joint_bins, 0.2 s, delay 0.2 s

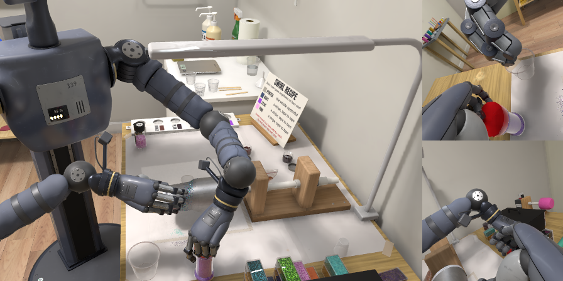R joints 45 27 -69 122 7 -46 105, 459 115 212, 7 86 -51, 97 7 25, 61, tips 15 9 125, 21 84 125, 4 85 125, -13 85 122, -28 87 109. L joints 56 27 -48 75 79 -84 -51, 585 121 104, -1 9 -100, -8 99 9, 45, tips 15 -5 123, 15 -86 122, 6 -43 74, -10 -40 66, -21 -39 60. Torso joints 661. Base. Camera 1021 -251 811, -63 54 -56, 64 77 3

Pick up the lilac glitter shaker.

128 128 128 128 128 128 128 161 128 128 128 128 128 128 128 128 128 128 128 128 128 128 128 128 128 128 128 128 128 128 45 128 126 132 128 129 129 128 128 128 128 127 127 128 128 128 128 128 128 128
